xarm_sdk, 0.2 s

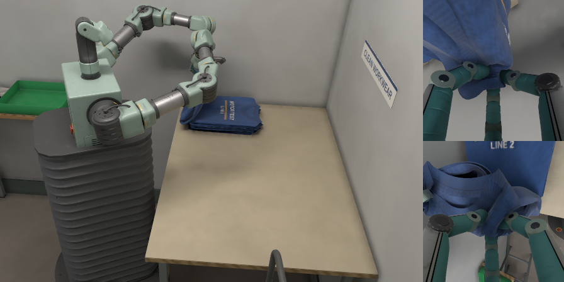R 529 214 1082, 19 41 -89, -78 -49 -39, 9, tips 0 -16 144, 5 6 142, -13 4 143. L 602 369 1082, 19 41 -89, -91 42 1, 7, tips 0 16 144, 18 -3 143, 0 0 144. Base. Camera -79 -1374 1936, 32 75 -58, 93 -36 4
right.set_servo_cartesian([529.0, 213.6, 1081.8, -156.5, 13.4, -52.3])
right.set_gripper_position(54)
right.move_thumb(0.0, -16.1, 144.3)
right.move_index(4.5, 6.3, 142.5)
right.move_middle(-13.0, 3.9, 143.1)
left.set_servo_cartesian([602.2, 369.5, 1082.4, 179.6, 27.1, -115.0])
left.set_gripper_position(44)
left.move_thumb(0.0, 16.5, 143.8)
left.move_index(18.0, -3.1, 143.2)
left.move_middle(0.1, -0.3, 143.8)
base.move(0.0, 0.0, 0.0)

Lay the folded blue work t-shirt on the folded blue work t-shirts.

right.set_servo_cartesian([542.7, 206.8, 1068.3, -156.4, 13.3, -52.3])
right.set_gripper_position(56)
right.move_thumb(0.0, 5.4, 131.6)
right.move_index(-17.0, -9.7, 123.6)
right.move_middle(12.0, -6.4, 125.8)
left.set_servo_cartesian([615.8, 363.8, 1069.7, 179.8, 27.1, -114.9])
left.set_gripper_position(84)
left.move_thumb(0.0, -2.5, 132.9)
left.move_index(-11.4, 6.6, 125.2)
left.move_middle(26.3, 15.0, 118.5)
base.move(-0.1, 0.1, 0.0)
